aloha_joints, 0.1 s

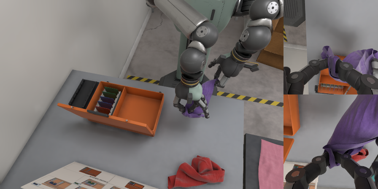R joints 127 -8 -126 57 -67 44 54, 658 27 227, 18 4 -98, -21 98 0, 0, tips 0 -6 145, 23 79 145, 0 8 149, -23 78 145. L joints 142 33 -122 103 -60 45 -10, 518 120 259, 2 -27 -96, 100 9 -1, 0, tips 0 10 143, 23 -86 142, 0 -6 144, -23 -77 145. Torso joints 589. Base. Camera 1040 26 896, -51 -23 -83, -29 95 -9
[2.470, 0.568, -2.131, 1.794, -1.054, 0.790, -0.167, 0.00, 0.000, 0.010, 0.143, 0.023, -0.086, 0.142, 0.000, -0.006, 0.144, -0.023, -0.077, 0.145, 2.222, -0.138, -2.204, 0.999, -1.176, 0.773, 0.946, 0.00, 0.000, -0.006, 0.145, 0.023, 0.079, 0.145, 0.000, 0.008, 0.149, -0.023, 0.078, 0.145, 0.589, 0.000, 0.000, 0.000]

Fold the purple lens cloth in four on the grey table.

[2.470, 0.568, -2.130, 1.794, -1.054, 0.790, -0.167, 0.00, 0.000, -0.008, 0.134, 0.023, -0.089, 0.140, 0.000, 0.018, 0.130, -0.023, -0.077, 0.145, 2.222, -0.138, -2.204, 0.999, -1.176, 0.773, 0.946, 0.09, 0.000, -0.023, 0.144, 0.023, 0.097, 0.134, 0.000, 0.021, 0.146, -0.023, 0.097, 0.134, 0.589, 0.000, 0.000, 0.000]
